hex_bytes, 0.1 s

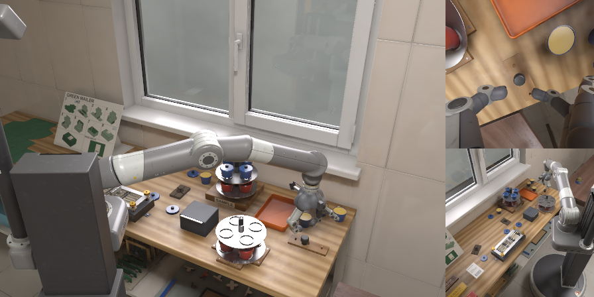R 310 1012 1242, 0 100 0, 86 0 50, 44, tips 0 -35 158, 30 122 160, 0 32 160, -30 124 157. Base. Camera 1098, 0 48 88, 100 0 0

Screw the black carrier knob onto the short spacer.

8097FF81D800800800B618008008008007F180D800800800800800800800800800
